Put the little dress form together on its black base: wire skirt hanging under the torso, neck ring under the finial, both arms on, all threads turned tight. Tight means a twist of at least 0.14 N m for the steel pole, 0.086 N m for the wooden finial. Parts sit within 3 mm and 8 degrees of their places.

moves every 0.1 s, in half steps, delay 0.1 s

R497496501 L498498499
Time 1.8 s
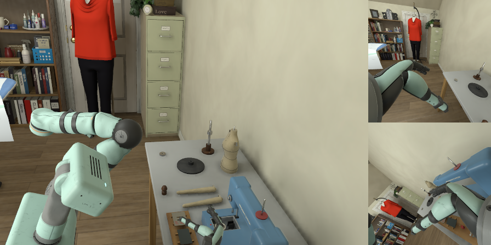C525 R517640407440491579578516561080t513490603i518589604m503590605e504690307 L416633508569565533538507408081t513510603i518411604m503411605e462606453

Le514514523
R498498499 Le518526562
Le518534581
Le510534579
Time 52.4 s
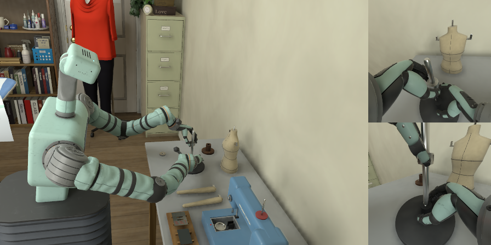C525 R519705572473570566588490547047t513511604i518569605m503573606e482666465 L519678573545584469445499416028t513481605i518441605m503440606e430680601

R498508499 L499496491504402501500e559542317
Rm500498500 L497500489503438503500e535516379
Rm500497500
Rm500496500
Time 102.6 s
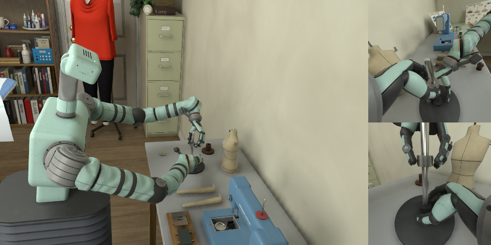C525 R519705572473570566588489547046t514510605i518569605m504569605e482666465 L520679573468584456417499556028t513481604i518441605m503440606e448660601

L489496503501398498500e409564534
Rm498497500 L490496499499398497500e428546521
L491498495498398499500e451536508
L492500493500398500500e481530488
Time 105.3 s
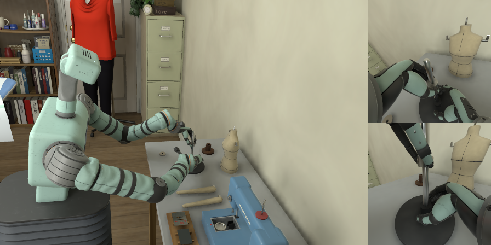C525 R519705572473570566588489547046t513510605i518569605m503569605e482666465 L519679573548584473451500413020t513477604i517444605m503444606e432682597

L503500505499590502500m501506498
Rm500498500 L504498506500598500500
L504496506498600499500t497487496i500509498e487464540
L505494504498600499500t494488496
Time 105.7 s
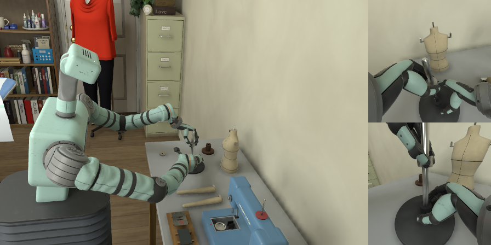C525 R519705572473570566588489547046t514510605i518569605m504569605e482666464 L519680573518585450406499465017t518475604i517446605m503444605e426674610

Rm499498500 L504492506496598499500e540468498
L506492508496598499500t492490497i500505499m500507498e564464478
Rm498498500 L504492506499578497500
L503492505499538497500t492490497i500505498
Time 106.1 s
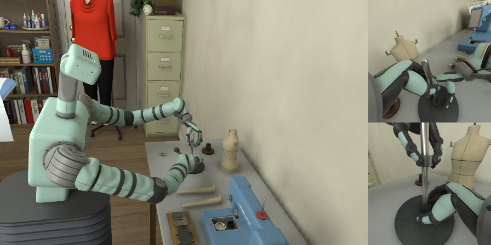C525 R519705572473570567588489547046t514510605i518569605m504569605e482666465 L519679572485584447404499527015t517474604i518447605m503445606e433668609

R496508499t493502499
Lt493489496
Rt493501499m498497500
L500498500500500500500
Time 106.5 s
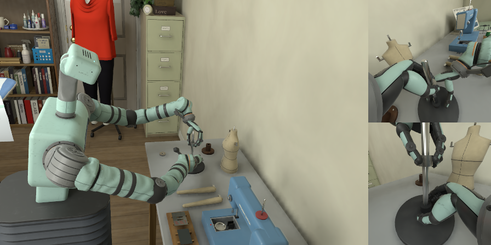C525 R519705572474570567588488547045t514511604i518569605m504570605e482666465 L519679572481584449406500535016t516474604i518448605m503445606e437666607

hold
Rt493500500m498496500 Lt493488496i500505499m501508497
hold
L501498504t495492498i500503500m500505499
L502498507t499498500i499500500m500501500
L501498509t500500499i500498500m500499500
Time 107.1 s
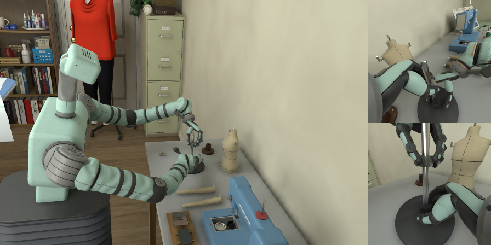C525 R519705572474570567588488547045t514511605i518569605m503570605e482666465 L519679572481584448406501535017t515476605i518449605m503445606e437666607

Rt493499499m498495500 Lt499501499i500498499m500498499
L501498504t499501499i500498499m500498499
Lt499501500i500498500m500498500
Lt499502500i500498500m500497500
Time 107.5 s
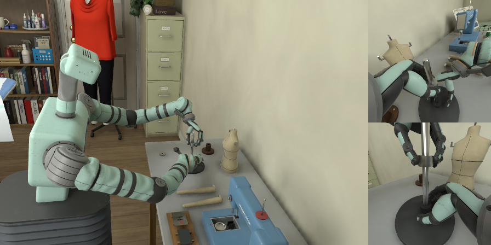C525 R519705572474570567588488547046t513510604i518569605m503569605e482666465 L519679573481584448406501535023t515479604i518444604m503442605e437666608

Rt493500500
R497508497
hold
L498498499502486501500
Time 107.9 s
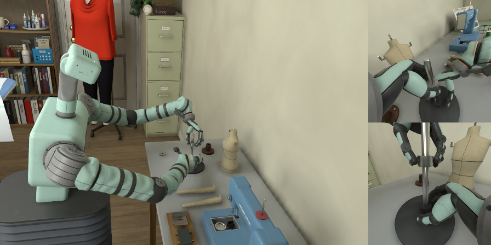C525 R519705572474570567588488547046t513510605i518569605m503568605e482666465 L519679573481584449406500535026t515480604i518443605m503440605e437666608

R497508497 L496498501501448503500t499500500
L494498500499418502500i500499500e440528525
R497506497 L492496499500408500500
Rm499497500 L492496498501406498500e468526502
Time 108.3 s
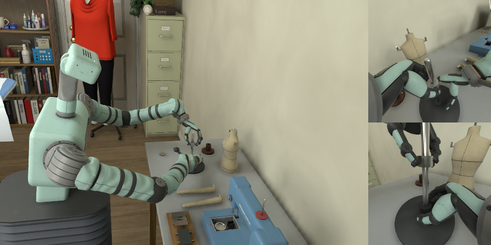C525 R519705572474570567588488547046t513510605i518569605m503568605e482666465 L519679574503584446400499492027t514480604i518442605m503440605e429669611

L496498494500404500500i499499501m500501500e495530484
R497508497 L496500494500404500500t499501500
L496498494500404500500
R497508497 L496496494502404501500e558542411
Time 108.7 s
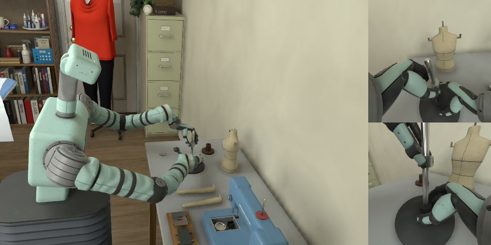C525 R519705572474570567588489547046t513510605i518569605m503569605e482666465 L519679574542583464437498423028t513481604i517441606m503440605e429676606

L498496493502404501500e565560361
L499496491504418501500e553560341
L499500491503456503500t500498500e529532398
L498502493503486503500
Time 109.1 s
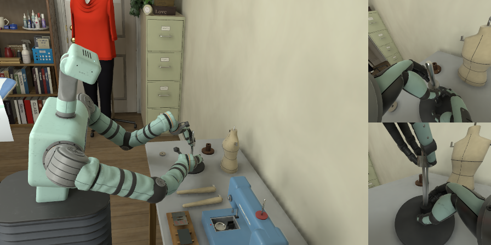C525 R519705572474570567588489547046t513510605i518569605m503569605e482666465 L519678574554583490485498401029t513482604i517441606m503441605e437686584

Rt494499499 Lt500499500i500499500
hold
Lt500495500i500506500m500505500
Rm499497500 L501500496502500501500i500506500
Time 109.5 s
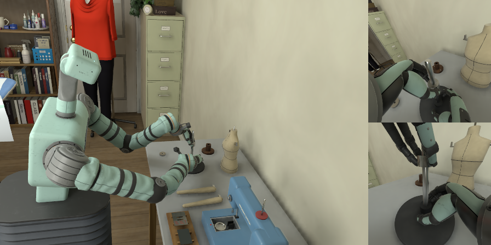C525 R519705572474570567588488547046t513510604i518569605m503568605e482666465 L519679574554584493487499401028t513481605i517441606m503441605e439687579

L499502496t499500500i500506500m500505500e499504489
L499500497t500501500i500502500e499506483
Lt500494498i500505498m500502499e500504487
Lt501488497i500508497m500503498
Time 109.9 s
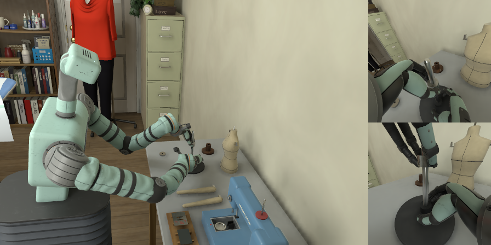C525 R519705572474570567588488547046t513510604i518569605m503568605e482666465 L519679573554584493488500401023t513480605i518444606m503445606e438688577

L501500498500518500500t501485496i500511497m500504498e491504514
L501498503500560500500m500505498
L502498507500596500500i499511497
Rt493500500 L502500507500612500500
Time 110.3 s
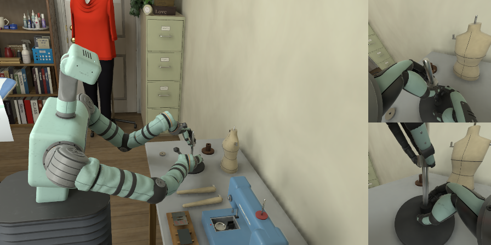C525 R519705572474570567588488547046t513510604i518569605m504569605e482666465 L519679573549584478459500409019t515477604i518446606m503445605e435688584

L503498505499616502500t497488497
Rm499498500 L503496505497614501500e477454564
L504492506496614499500t492491497m501506498
L506492506497614497500e544454508
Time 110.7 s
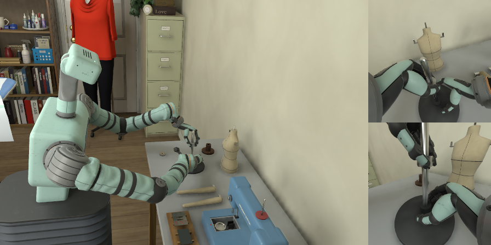C525 R519705572474570567588489547046t514510605i518569605m504568605e482666465 L519680573514585449404499471015t518474604i518447605m502445605e426678606

L508492509499612497500e574446484
L509492505498614499500t491491497e600430465
Rm498497500 L507490504498596499500e598424456
L503490503499552497500t491490497i500507498m501504499
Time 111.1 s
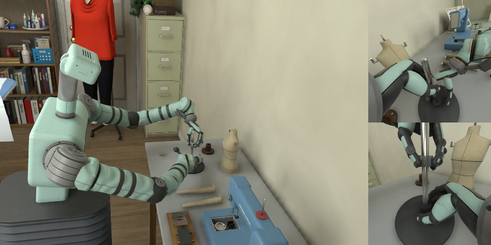C525 R519705572474570567588489547045t514511605i518569605m504569605e482666465 L519680573469584455418500557016t517476604i517448605m503446605e445663602

hold
L500492506500504500500t491488496i500506498
hold
Rt493498499
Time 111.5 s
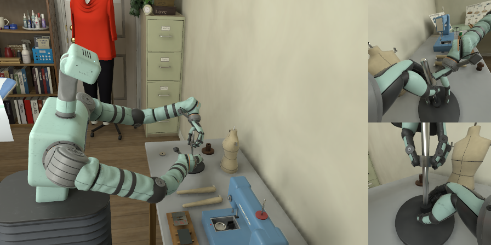C525 R519705572474570567588488547045t514511605i518569605m503569605e482666465 L519680573466584457422501563018t515477605i518448605m504445606e447661601

R499508497
hold
L500498500
Rt493498500m499496500
hold
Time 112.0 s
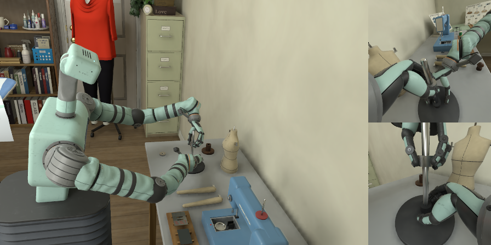C525 R519705572474570567588488547045t513511604i518569605m503569605e482666465 L519680573466584458422501563018t514477604i518448605m504445606e447661601

Rt493497500
L500498500
Rt493497499
L500498500
hold
Rt493497499 Lt495490497i500504499m500505498
L501496503t498496499i500501499m500502499
L503496505t500501500i500499500m500499500
Rt493497500 L503496505t500501500i500499500
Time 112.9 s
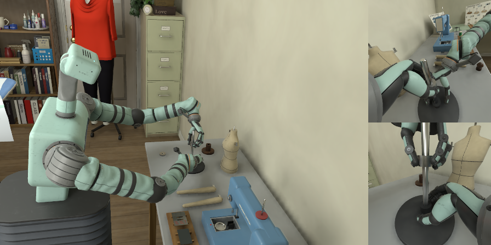C525 R519705572474570567588488547046t513510604i518569605m504569605e482666465 L519679573466584458423501563019t513477604i518448605m503444606e447661601

Lt500502500i500499500m500499500
Lt499502500i500499500m500498500
Lt499503500i500497500m500496500
Lm500497500
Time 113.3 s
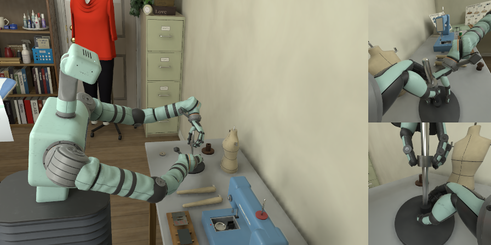C525 R520705572474570567588488547046t513510604i518569605m504568605e482666465 L519679573466584458423501563024t513480605i519445605m503442606e447661601

Lt500501500
hold
Li499498500
Lm500501500
L501496498500496500500m500501499
L498498499502464501500i500499500
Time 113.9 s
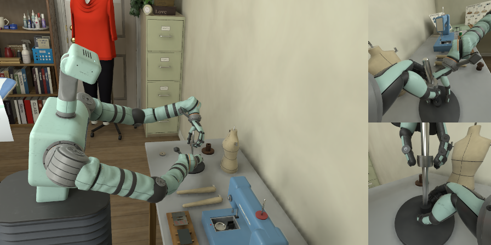C525 R520705572474570567588489547046t513510605i518569605m504568605e482666465 L519679574467584457422501562028t513482605i518441605m503440606e447661601

L495498503501426503500
L491496503500408500500e417558536
R495506496 L491496501498406499500e425550524
Rm498497499 L492498498498406499500e443538513
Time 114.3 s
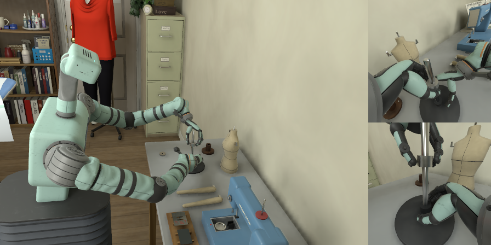C525 R519705572474570567588489547046t513510605i518569605m504568605e482666465 L519679574492584447401499513028t513481605i518441605m503440605e434669607

L495498496500406500500e464530501
L494498494500406500500
L494496494500406500500e511530466
Rm499497500 L496498494500406500500e534534440
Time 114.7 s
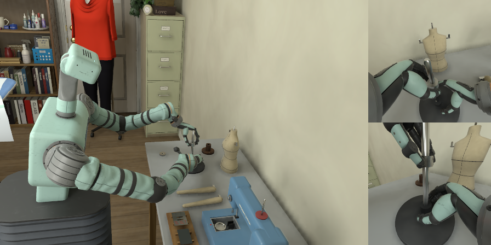C525 R519705572473570566588489547045t513511605i518569605m503569605e482666465 L519679574529584454416499445029t513482605i518441605m503440605e425676608

L496496492502408501500
Rt494496499 L498496493502440501500
L499496496502478501500
Rm499496500
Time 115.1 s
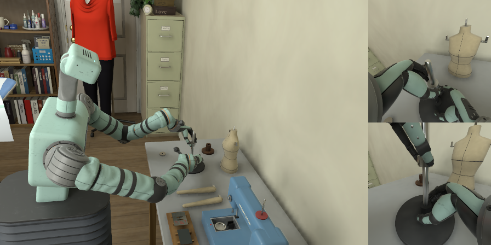C525 R519705572473570567588489547045t513511604i518569605m503569605e482666465 L519678574549583474455499410028t513482605i518441605m503440605e432683595

hold
L499500497502500501500t500497500i500502500m500502500
L499502496504500501500t500494500i500505500m500504500
Rt494497500 L500502494i500505500m500504500
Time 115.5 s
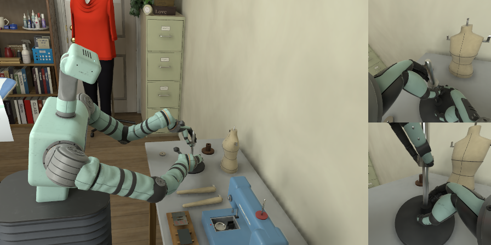C525 R519705572474570567588488547046t513510604i518569605m503569605e482666465 L519679574549584476456500410026t513480605i518442605m503441605e433683594

Lt499500500i500505500m500504500
Lt500498499i500502499m500501500
Lt500492498i500505498m500502499
L499500497502504501500t501487497i499508498m500503499
L500500500502536501500t501486496i499509497
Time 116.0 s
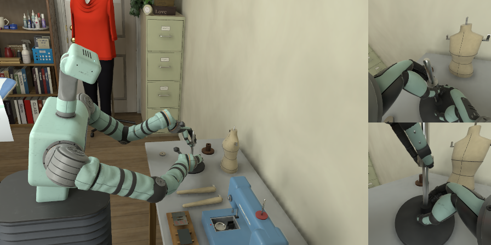C525 R519705572474570567588489547046t513510604i518569605m503569605e482666465 L519679574549584476456500410021t513477604i518444605m503444605e433683594

L503500503499574502500i499510497m500504498
L505500504499594502500
L505498504498598499500t497488497m501505499
L505494504498598499500t495489497e494466532
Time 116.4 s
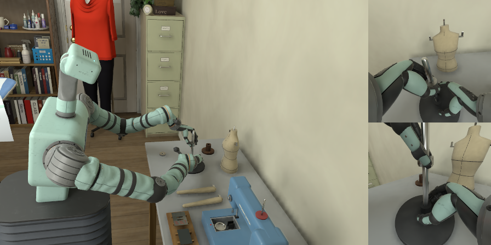C525 R519705572474570567588488547046t513510604i518569605m503569605e482666465 L519680573532585458421500439019t517475604i517445605m503444604e427677607

L504494506498598499500
L506492506499598497500e546468494
L504492506497594497500t493492497m500506497e566464477
L504490506497562497500
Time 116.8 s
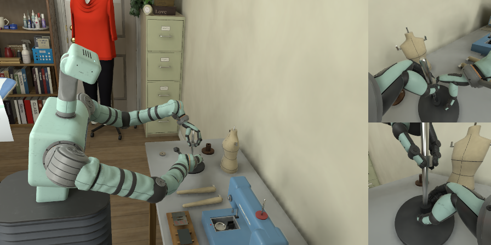C525 R519705572474570567588488547046t513510604i518569605m504569605e482666465 L519680573495585447400499508014t518473604i517448604m504445605e431670610

L502490507
Rt494497500
R497508497 Lt492490496i500505499m501505498
hold
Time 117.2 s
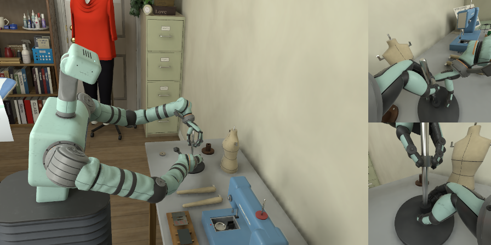C525 R519705572474570567588488547046t513510605i518569605m504569605e482666465 L519680573482584449406501534014t517473604i517449604m503445604e436667608

hold
L500498500
Lt492489496i500503499
hold
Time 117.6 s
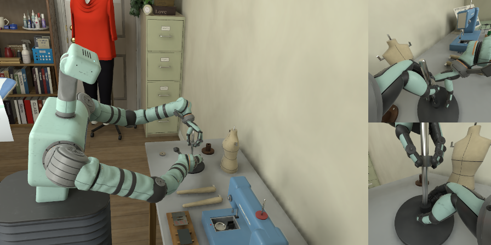C525 R519705572474570567588488547046t514510605i518569605m504569605e482666465 L519680572482584449406501534014t515474604i518451604m504445604e436667608

hold
Rt493496499 Lt495491497i500501500
L502496507t497496499m500502499
L505496510t500501500i500499500m500499500
L505496510
L501494509502500501500t498501500i500498500m500498500
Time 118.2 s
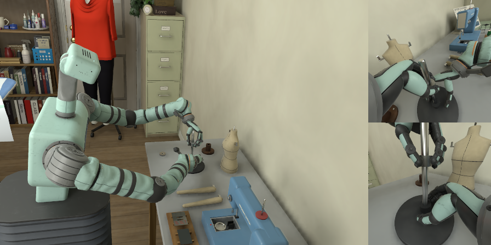C525 R519705572474570567588488547046t514510605i518569605m504569605e482666465 L519680572482584449406501534016t516475604i518450604m504444604e436667607

Lt498500500i500499500m500498500
L501496503t498501499i500499499m500497500
Lm500498500
Lt498500499m500501500
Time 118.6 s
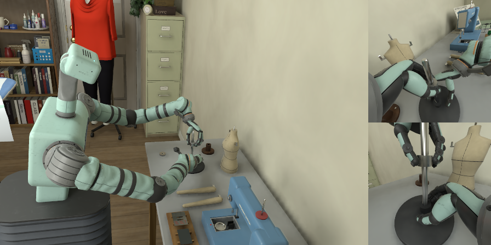C525 R519705572474570567588488547046t514509604i518569605m504568605e482666465 L519679574482584450406500534022t516479605i518446605m504442605e437666608

Lm500501500
Li499501500
Lt499498500
hold
L498498499500472500500
Rt493498499m498498501 L497498501500432500500i500502499
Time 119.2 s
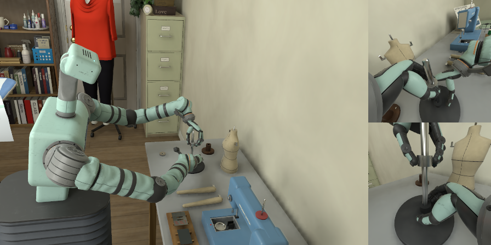C525 R519705572474570567588488547046t514509604i518569605m504568605e482666465 L519679574482584450406500534024t514480604i517445604m504442605e437666608

L495496503500412500500t499497499i500502499e443528522
L494494500500408500500
L494496498500406500500t501496499i500503500e480524496
R497508495 L495496496498406499500
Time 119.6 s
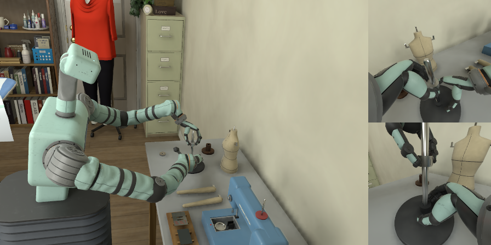C525 R519705572474570567588488547047t513509604i518569605m503568605e482666465 L519679574513585448403500476024t513480604i518445604m504442605e426670612

Rt494499500 L495496496498406499500
Rm498498500 L496496494500406500500t502496500i500503499e547536433
L497494495502434501500t502495500i500503499
Rt494499500 L499496496502470501500t503494499i500503499
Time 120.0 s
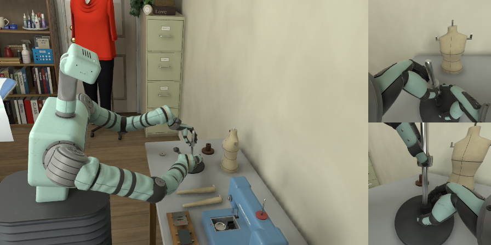C525 R519705572474570567588488547046t513509604i518569605m503569606e482666465 L519679575544584467442499419024t513480604i518446605m504442605e430677604

hold
hold
L499500497502502501500t500497500i500499500m499500501
L499504496t499500501i500498501m499503501
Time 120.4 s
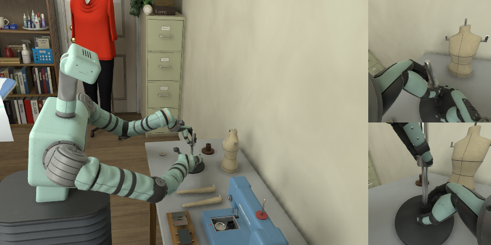C525 R519705572474570567588488547046t513510605i518569605m503569606e482666465 L519678574548584474453499412023t514480604i518446604m504442605e432679600

L499502496502500501500i500498501m500504501
L499500497t498501500m500505500
Lt499497500i500501500m500501500
L501498498500508500500t500492498i499504499m500502498
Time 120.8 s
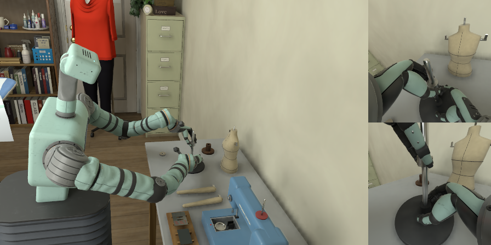C525 R519705572473570567588488547046t513510605i518569605m503569606e482666465 L519679574548584475453500412024t514480605i518443606m503444606e432679600

Rm498497499 L502500501499540502500t500490498i499505499m500503498
L503500503499574502500i500505499
Rt495499499 L503498503500590500500t499491498i500506498m500504499
L505496504500592500500t499490497i500507498m501505499
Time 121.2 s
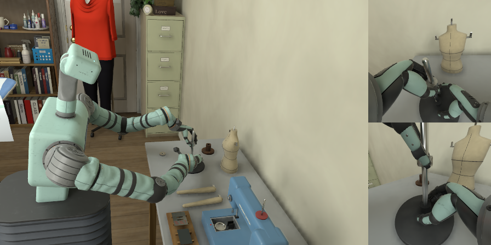C525 R519705572473570567588489547046t513510605i518569605m503569605e482666465 L519680574538585462430500429020t514477604i518444605m503444605e428675608

L505496504498592499500t498490497
R499506496t495499500 L505494504498592499500t496489497i500507498m501506498e522474503
L507494504498592499500
L508492502499588497500t494489497
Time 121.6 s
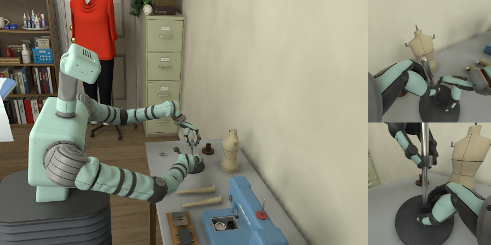C525 R519705572473570567588489547046t513510604i518569605m503569605e482666465 L519680574504585447400499490018t517476604i518446605m504445605e427668613

L504492501497556497500t494488496
Rm498496500
hold
Rt495500500
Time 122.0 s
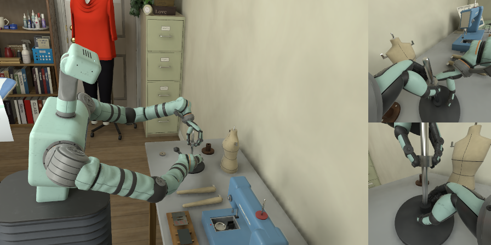C525 R519705572473570566587489547046t513510604i518569605m503569605e482666465 L519680574483584449405500531019t516477605i518446605m504445605e435664610

L499498497
Rm499497500
hold
L500496500
L501498498t494487496m500504499
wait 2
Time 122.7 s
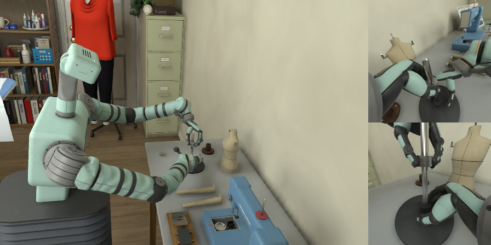C525 R519705572473570566588489547046t513510605i518569605m503569605e482666465 L519680574484584449405500531019t515477604i518446605m503445605e435664610

Rm499496500 L500498500
Lt495488497i499505499
R497508497t496500499 Lt498494498i500503499m500502499
L501494503t500501500i501500500m500501500
Li500499500m500499500
Rt495500500m498496500 Lt500501500i500498500m500498500
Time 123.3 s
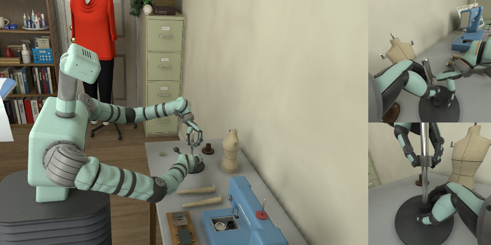C525 R519705572474570567588488547046t513510604i518569605m504569605e482666465 L519680574483584449405500531021t515478604i519446605m503444605e435664610

Lt500501500i500498500m500497500
Lt500502500i500498500
hold
Lt499501500m500499500
Li499499500
Lt498500500i499499500
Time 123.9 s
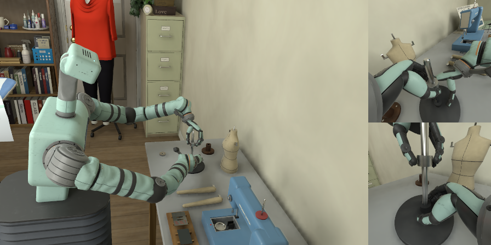C525 R519705572474570567588488547046t513510604i518569605m504569605e482666465 L519679574483584449405500531027t514481605i519442605m503441605e435664610

L497498501500472500500i499498500
L493498502502430501500i500499500
L490498499502404501500e441520527
R497506497 L489496494500396500500e463522509
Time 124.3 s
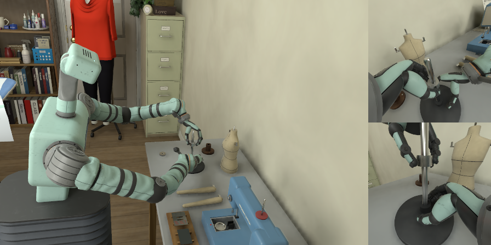C525 R519705572474570567588488547046t513510604i518569605m504569605e482666465 L519680575501585447400499497028t513481605i518441605m503441605e429665614

L492496491498394499500e494526487
Rt495500500 L497496491501394498500e524530464
L496496492501394498500e552538437
L496494492501392498500
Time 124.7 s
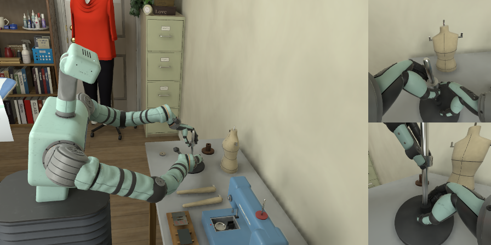C525 R519705572474570567588488547046t513510605i518569605m503569605e482666465 L519679574539584463432499427028t513481605i518441605m503441605e426671612

R499508497 L501492490503392499500e574582328
L504490489503394499500e568586263
Rm498496500 L497500489503420503500e540546309
R497508497 L495506490504462506500
